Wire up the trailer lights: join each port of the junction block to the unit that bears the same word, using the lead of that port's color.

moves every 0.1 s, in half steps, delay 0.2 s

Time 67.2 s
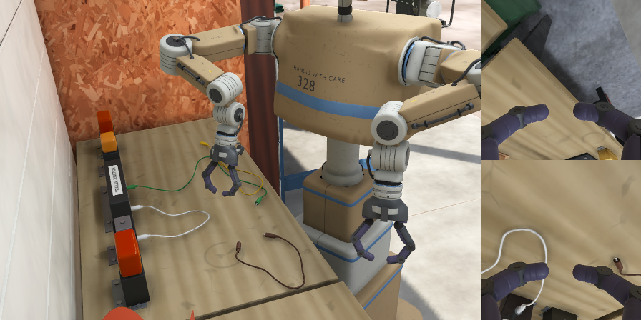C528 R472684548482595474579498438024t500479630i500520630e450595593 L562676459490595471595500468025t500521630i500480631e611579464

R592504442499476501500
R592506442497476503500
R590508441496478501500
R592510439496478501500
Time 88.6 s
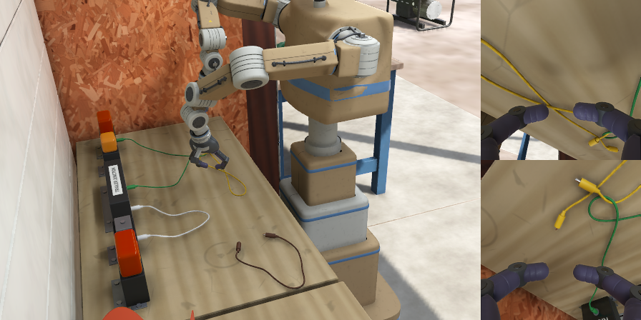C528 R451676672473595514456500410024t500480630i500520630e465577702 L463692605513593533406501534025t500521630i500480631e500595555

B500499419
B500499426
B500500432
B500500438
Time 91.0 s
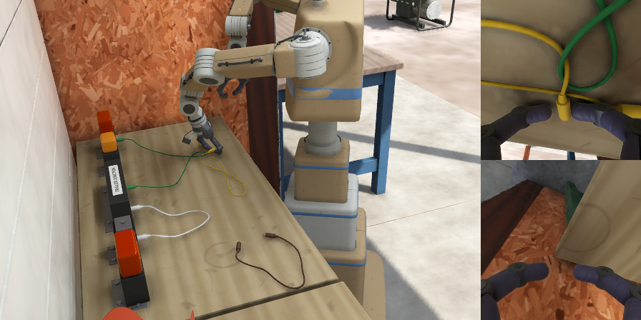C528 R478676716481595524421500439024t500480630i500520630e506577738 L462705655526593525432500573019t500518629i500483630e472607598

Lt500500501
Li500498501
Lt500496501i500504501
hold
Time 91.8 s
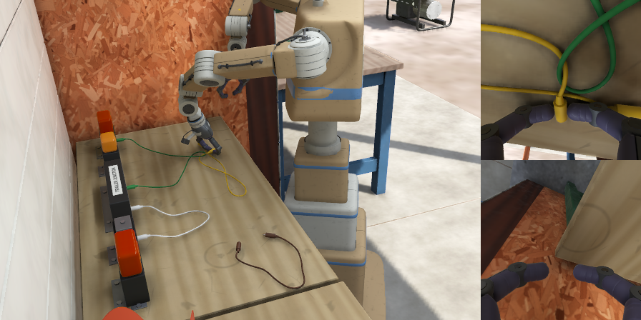C528 R478676716481595524421500439024t500480630i500520630e506577738 L461705655526593525432500573012t500514630i500486630e472608598

Lt500493496i500512493
Lt500487492i500521486
Lt500485491i500523484
Lt500485491
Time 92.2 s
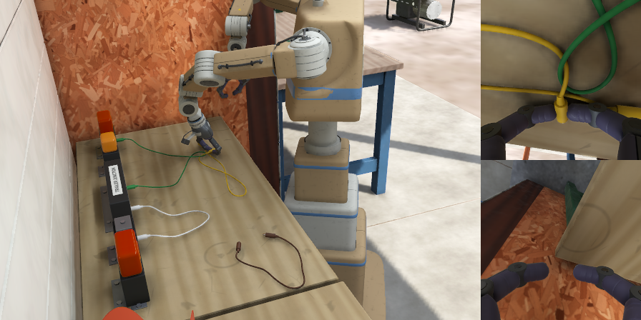C528 R478676716481595524421500439024t500480630i500520630e506577738 L461705654526593524432500573009t500513629i500489629e472608598

Lt500484491i500523484
hold
Li500524483
hold
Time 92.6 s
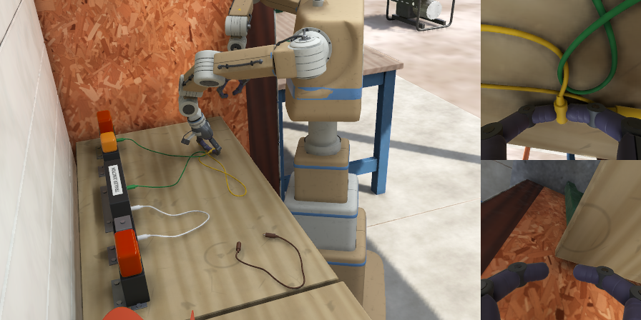C528 R478676716481595524421500439024t500480630i500520630e506577738 L461705655526593524432500573006t500512628i500489629e472608598

hold
L503484492500498500500
L500468486499496499500
L493462479494486500500i500523484
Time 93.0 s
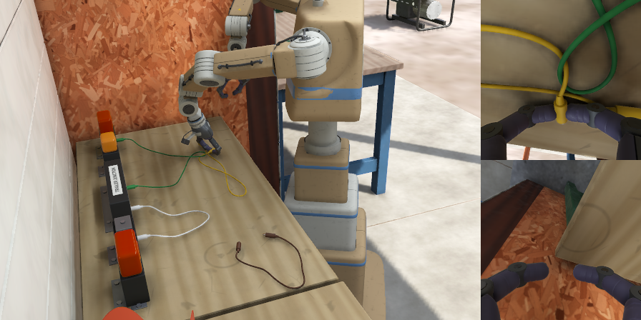C528 R478676716481595524421500439024t500480630i500520630e506577738 L461705654526593524432500573006t500512629i500489629e472608598

L492464472492474500500t500489493i500519488
L489470466489466500500t500492496i500514493
L487474462489464500500t500493497i500512494
L486478460489462500500t500493496
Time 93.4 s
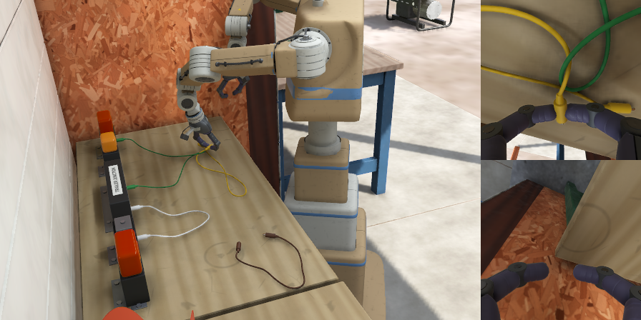C528 R478676716481595524421500439024t500480630i500520630e506577738 L459699650523594524423503563006t500512629i500489630e469603593

L484480459489462500500
L483482458489462500500
L483484458490462501500
L483486458490462501500
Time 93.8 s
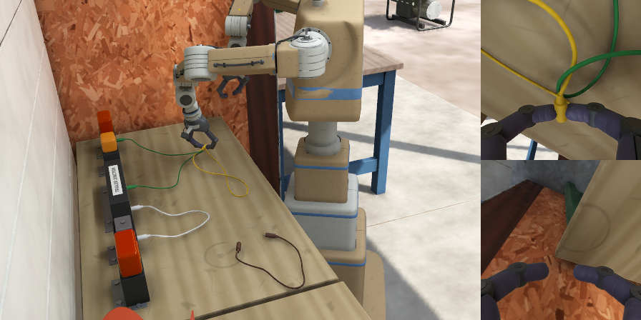C528 R478676716481595524421500439024t500480630i500520630e506577738 L455695642517596521409507540007t500512629i500489630e467600585

L483486458492462500500
L483488458493464501500
L483490458493462501500
L484492459493462501500
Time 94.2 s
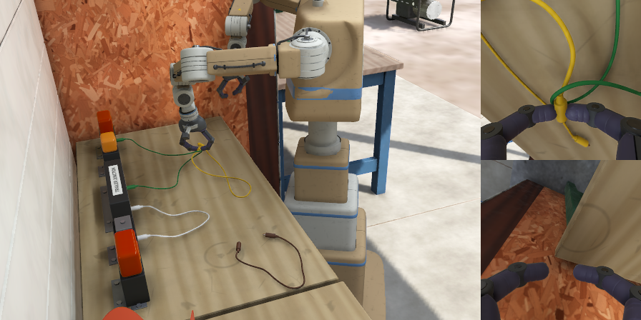C528 R478676716481595524421500439024t500480630i500520630e506577738 L451692634511598519401508514007t500512629i500489630e466598577

L484492459493462501500
L483492458493462504500
L482492456494462503500
L483492458496462504500
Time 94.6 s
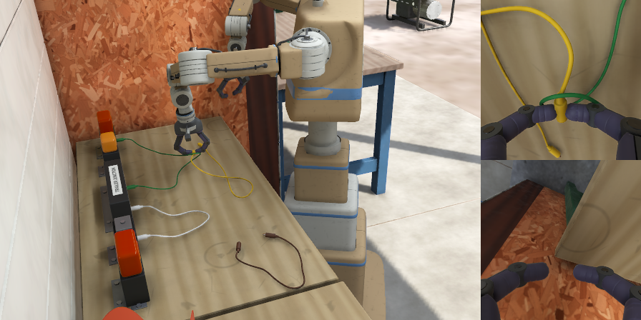C528 R478676716481595524421500439024t500480630i500520630e506577738 L447691625504599516401507486007t500512629i500489630e465598570

L482494459496462504500
L482494459496462504500
L482496459497460503500e504500476
L482496459499462504500e503498477
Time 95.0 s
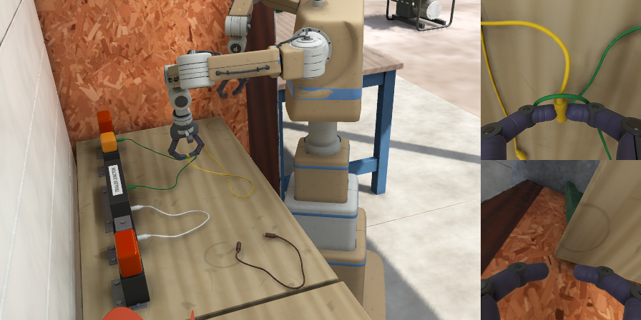C528 R478676716481595524421500439024t500480630i500520630e506577738 L442690617497599514408503460007t500512629i500489630e465597563

L482496456499462504500e503500477
L480496458500460506500e504502476
L482498459500460506500
L482498459500462506500
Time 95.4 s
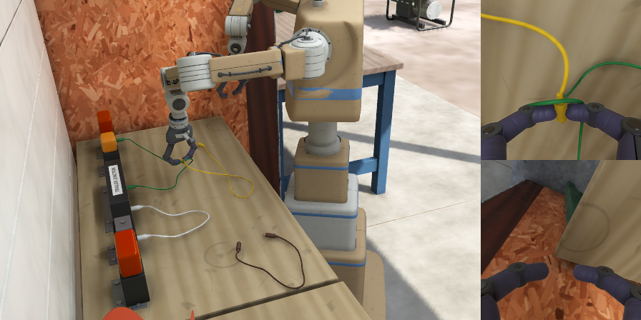C528 R478675716481595524421500439024t500480630i500520630e506577738 L438690609492599512420501439007t500512629i500489630e466597557

L482498459500462506500
L482498459501460507500
L482498459501462507500t500491495i500514492
L479500459503462506500t500492496i500513493
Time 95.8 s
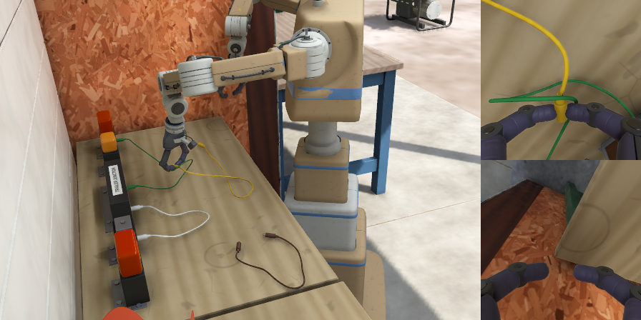C528 R478676716481595524421500439024t500480630i500520630e506577738 L433690600485598508443498418007t500512629i500489630e467598552

L479502459503462506500t500491495i500515491
L480502460504462507500t500492496i500513493
L479502462506462508500
L477502463506462508500
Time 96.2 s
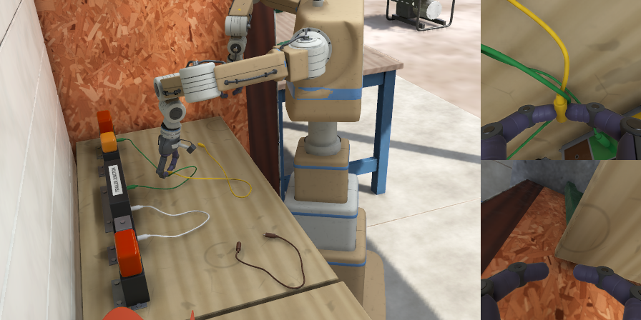C528 R478676716481595524421500439024t500480630i500520630e506577738 L429690592480598506465498407007t500512630i500489630e469599546

L477504463506462508500
L477506463506462508500
L476506465507462510500
L476508465507464510500
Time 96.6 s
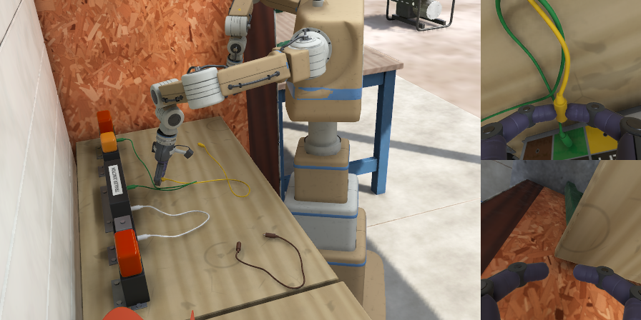C528 R478675716481595524421500439024t500480630i500520630e506577738 L423692584472596503494502400007t500512630i500489630e471601542

L476508467508464508500
L477510472507468507500
L479510479507472507500e499508504
L479514482503484506500
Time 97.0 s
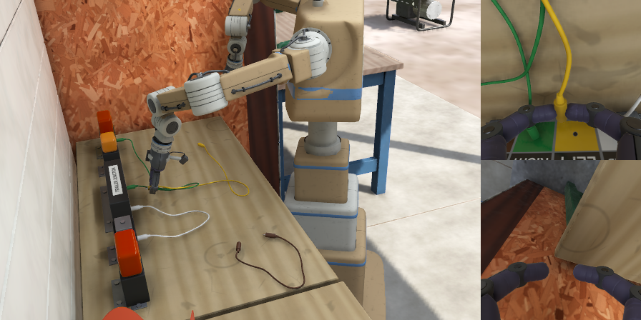C528 R478675716481595524421500439024t500480630i500520630e506577738 L417694576467594500520507402007t500512630i500489630e473604539

L477514483501494504500
L486508492
hold
hold
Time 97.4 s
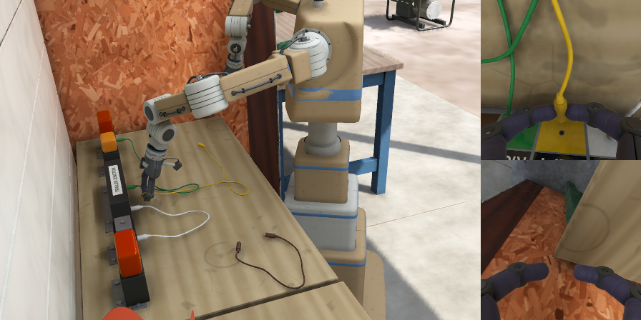C528 R478675716481595524421500439024t500480630i500520630e506577738 L412697572464593499529511405007t500512630i500489630e473606539

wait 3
L504496504
L503496506
hold
hold
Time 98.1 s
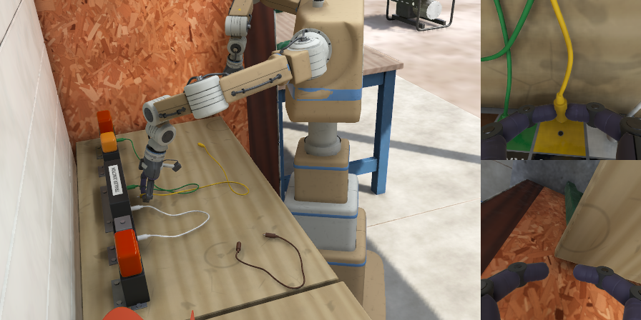C528 R478675716481595524421500439024t500480630i500520630e506577738 L412698572464593499529511405007t500512630i500489630e473606539

hold
L493496499
L483496494500502500500
L476496493500504500500
L479496493
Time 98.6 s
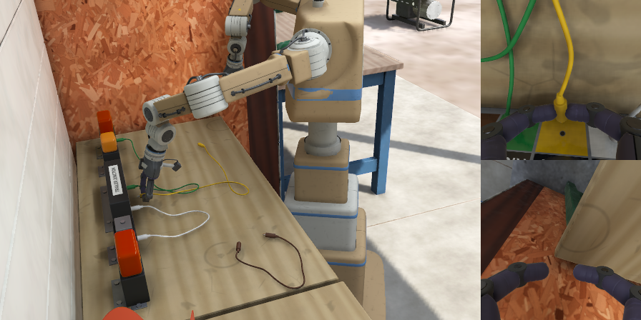C528 R478675716481595524421500439024t500480630i500520630e506577738 L411698573464593499529511405007t500512630i500489630e472606540

L483496494
L489498494
L493498499
L496496499
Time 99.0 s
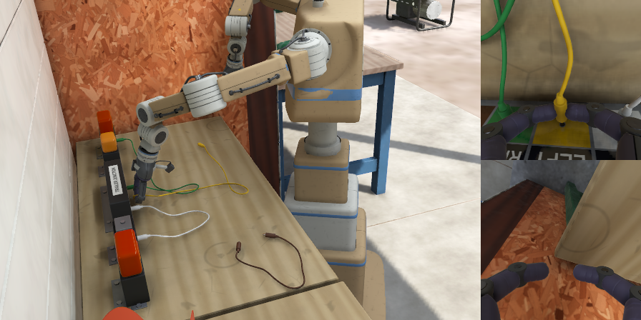C528 R478676716481595524421500439024t500480630i500520630e506577738 L406698571464593500527511404007t500512630i500489630e471607542

L494494497t500491494i500516491
L492494497t500489493i500518489
L490494496t500487492i500520487
L490496496t500486491i500523485
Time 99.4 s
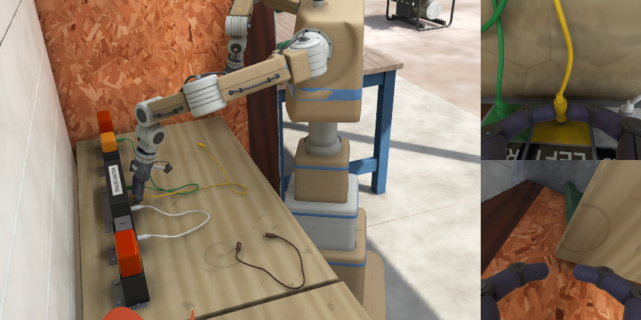C528 R478675716481595524421500439024t500480630i500520630e506577738 L405698571464593500527510404007t500512629i500489630e471607543

L490496496t500485490i500525483
L487494496t500484489i500526481
L486494494i500525482
L484494493
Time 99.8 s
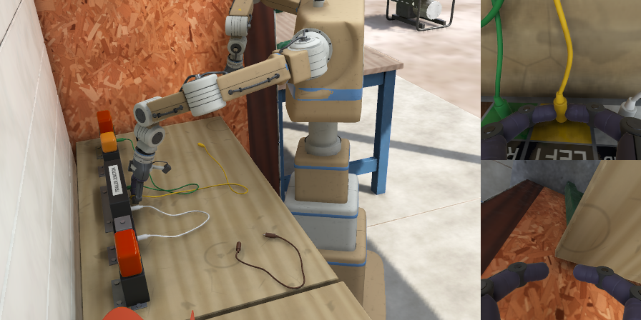C528 R478675716481595524421500439024t500480630i500520630e506577738 L404698571464593500527510404006t500512629i500489630e471607544

L486494494
L486494494
hold
hold
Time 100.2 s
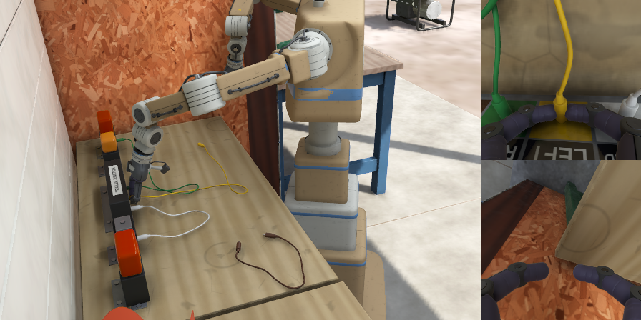C528 R478675716481595524421500439024t500480630i500520630e506577738 L403698570464593500527510404006t500512629i500489630e470607545

L492494497
L496496499
L503496500
L508498503
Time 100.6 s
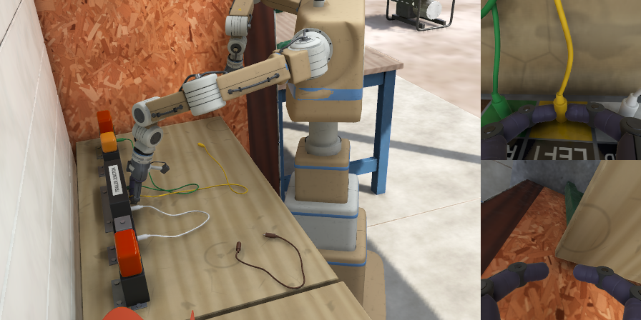C528 R478676716481595524421500439024t500480630i500520630e506577738 L403698570464593500527510404006t500512629i500489630e470607545

hold
hold
hold
L504498501t500491495i500514492
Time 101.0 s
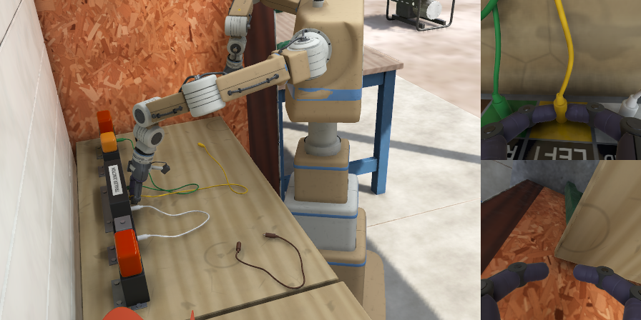C528 R478676716481595525421500439024t500480630i500520630e506577738 L403698570464593500527511404006t500512629i500489630e471607544

L501496501t500500499i500501500
Lt500502500i500498500
Lt500504500i500496500
L503498500t500503500
hold
L507494501t500505500i500495500
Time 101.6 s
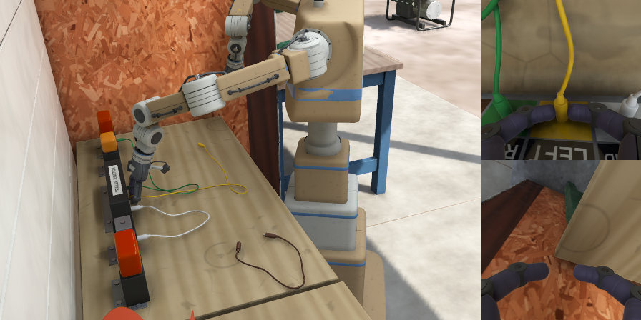C528 R478675716481595524421500439024t500480630i500520630e506577738 L403697570464593500527511404011t500515629i500487630e471607544

L516478504500502500500i500495500
L528462511500506500500
L545452534499516499500t500501501
L558452558497524497500
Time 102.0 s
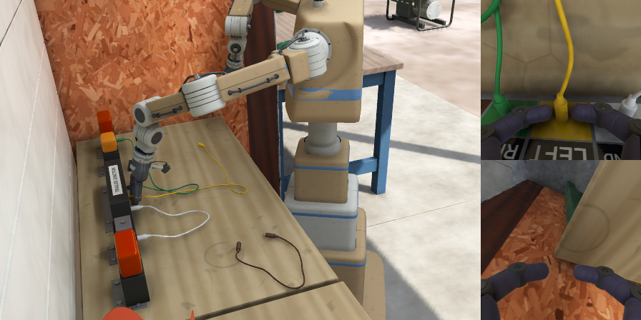C528 R478676716481595524421500439024t500480630i500520630e506577738 L404696571464593500527511404021t500520629i500482630e471606543

L562460579494530497500e493476513
L559470590494534497500e484478533
L559480602497536497500
L557488602497534497500
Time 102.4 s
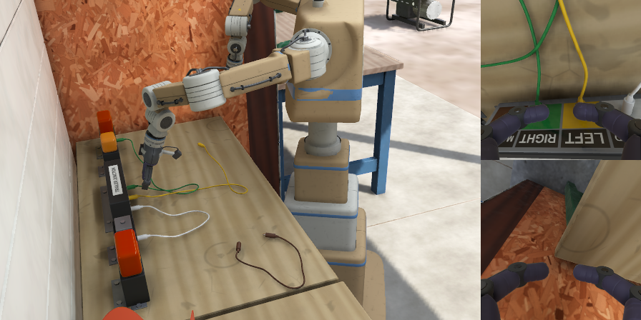C528 R478675716481595525421500439024t500480630i500520630e506577738 L414688581465593504513509401024t500521630i500480630e472601540

L554490602497534497500
L552494603496534499500
L552498603497534500500
L551500605500534500500e486498574
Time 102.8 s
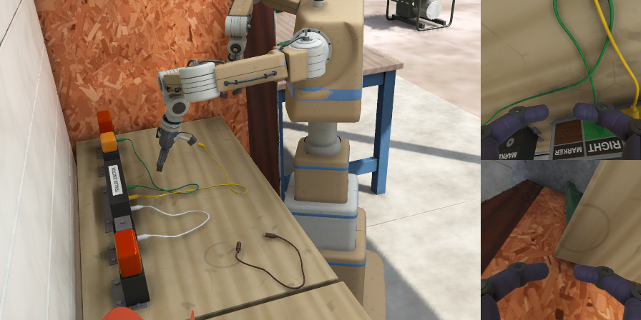C528 R478675716481595524421500439024t500480630i500520630e506577738 L425685601467594510488506401024t500521630i500480630e468599549

L550502603500534500500e490500575
L545502602499534501500
L548506605499534501500
L547510603499534501500
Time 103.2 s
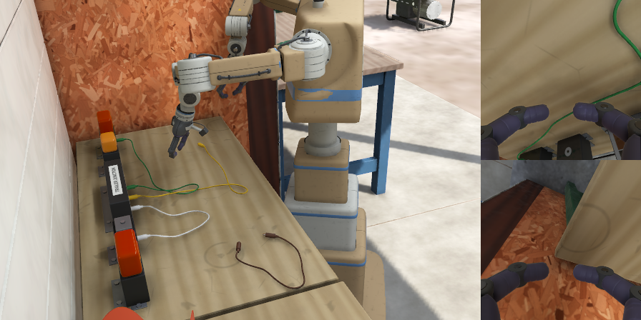C528 R478676716481595524421500439024t500480630i500520630e506577738 L435686622470594515465504406024t500521630i500480630e466599563

L545512605500534503500
L541514600499534504500
L538518595500532506500
L533520583501528504500
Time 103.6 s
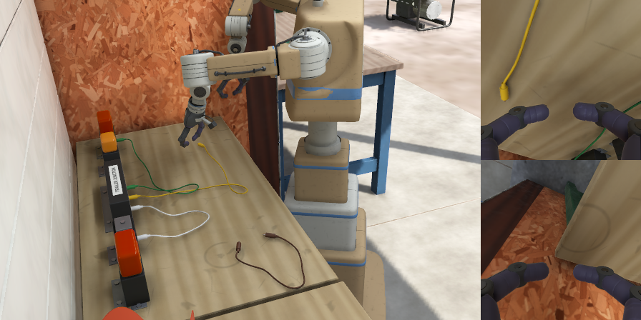C528 R478676716481595524421500439024t500480630i500520630e506577738 L444688644474594521444503417024t500521630i500480630e466602579

L523522562501522504500
L514522542500516503500
L507514521501510501500
L503504506
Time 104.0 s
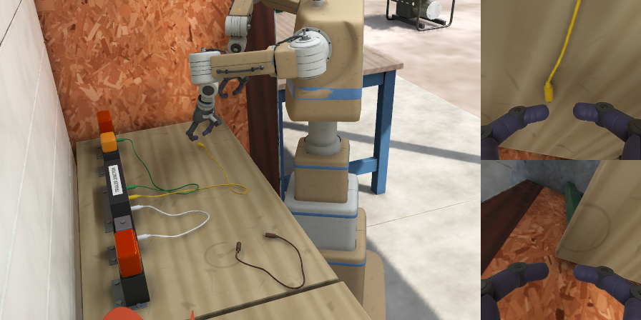C528 R478676716481595524421500439024t500480630i500520630e506577738 L450692662476594525428500430024t500521630i500480630e470605594

hold
hold
hold
hold
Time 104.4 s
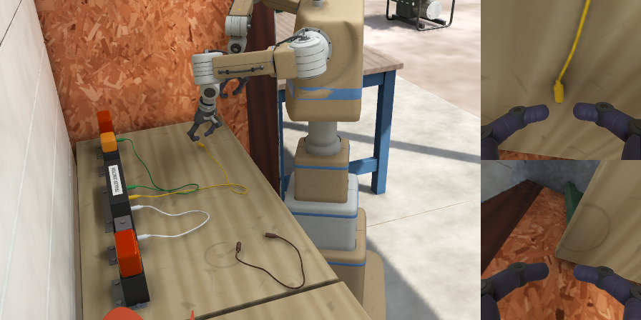C528 R478676716481595524421500439024t500480630i500520630e506577738 L451695665476593527425500434024t500521630i500480630e471607596

L503498494
L501498493
hold
hold
hold
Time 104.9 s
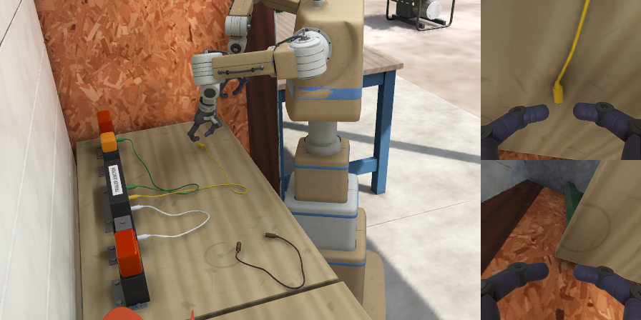C528 R478676716481595524421500439024t500480630i500520630e506577738 L451695664476593527425500434024t500521630i500480630e471607595

L496512507500498500500
L492530517
L492540517500498500500
L496540510e517524528
L500532503
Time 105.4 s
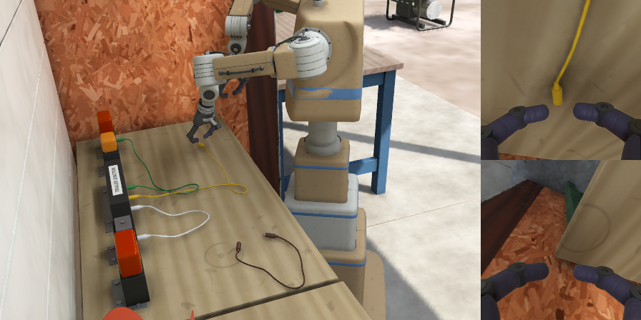C528 R478676716481595524421500439024t500480630i500520630e506577738 L450698666477593527426501433024t500521630i500480630e472609598

L500520500
L501508496
L503502497
Lt500501501i500499501
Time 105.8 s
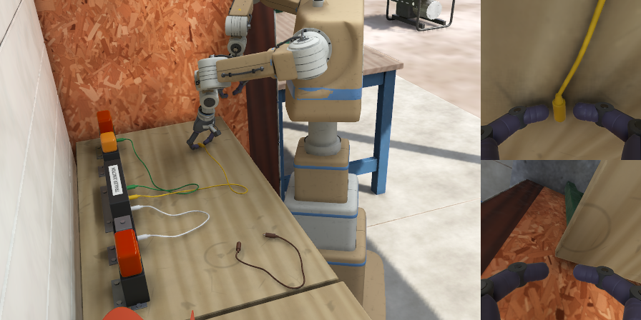C528 R478676716481595524421500439024t500480630i500520630e506577738 L448705668476593526426500433024t500520630i500480630e474613601

hold
Lt500495501i500504501
hold
Li500504501
Lt500498501i500504501
Lt500498501i500504501
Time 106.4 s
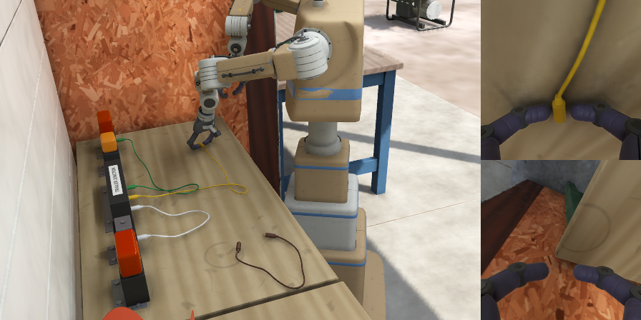C528 R478676716481595524421500439024t500480630i500520630e506577738 L448705668476593527426500433017t500516630i500483630e474613602

Lt500498500i500505500
Lt500497500i500505500
Lt500499499i500504498
Lt500493495i500513492
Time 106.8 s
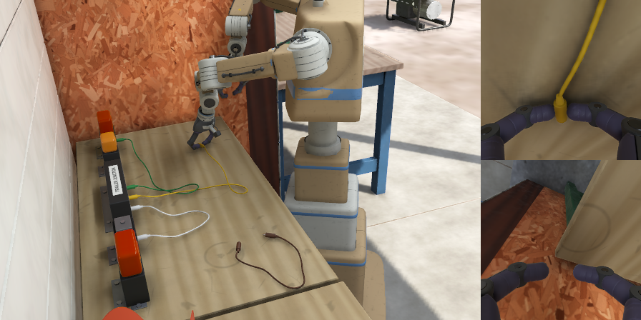C528 R478676716481595524421500439024t500480630i500520630e506577738 L448705668476593527426500433011t500514630i500487630e474613602

Lt500487491i500521485
Lt500485491i500523484
Lt500485491i500523484
hold
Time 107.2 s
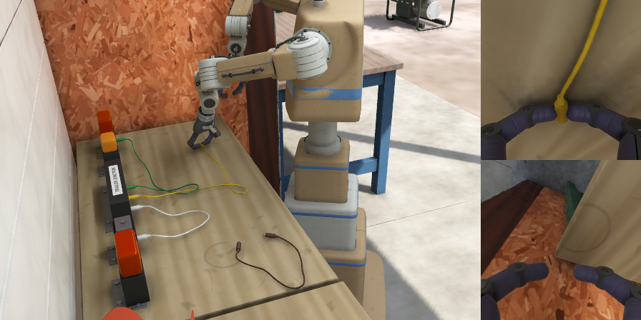C528 R478676716481595524421500439024t500480630i500520630e506577738 L448705668476593527426500433007t500513628i500489629e475613602

Lt500485491
L503496494
L501482487500498500500
L500464475t500486492i500522486
L497454449497492500500t500490494i500517490
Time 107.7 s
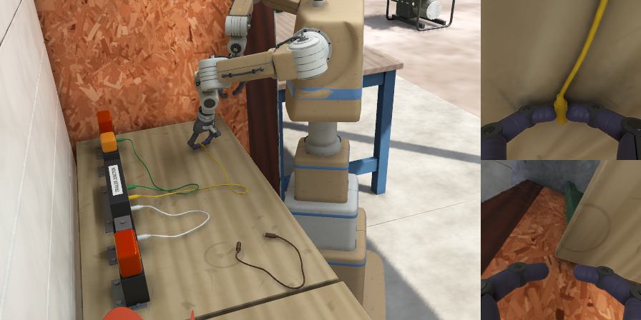C528 R478676716481595524421500439024t500480630i500520630e506577738 L449705668476593527426500433006t500512628i500489629e474613601

L494452424497484500500t500494497i500512494
L491460404496480499500t500492495i500514492
L491468395497478497500t500490494i500516490
L490474391497478497500t500489493i500519488e482476417
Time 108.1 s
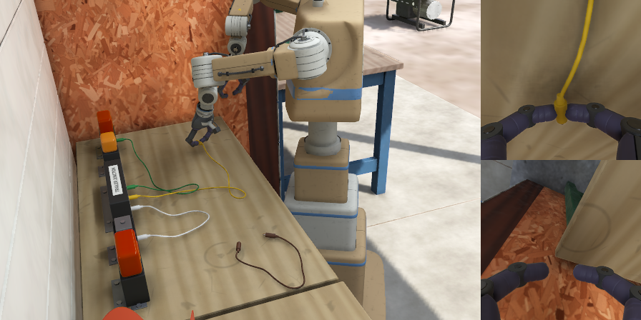C528 R478676716481595524421500439024t500480630i500520630e506577738 L448698658474594524430499428007t500512629i500489630e470608592

L491478390496478499500t500487492i500521486
L491482390496478499500t500485490i500523484
L491486390496478499500t500485489i500524482
L490488388496478499500i500524483
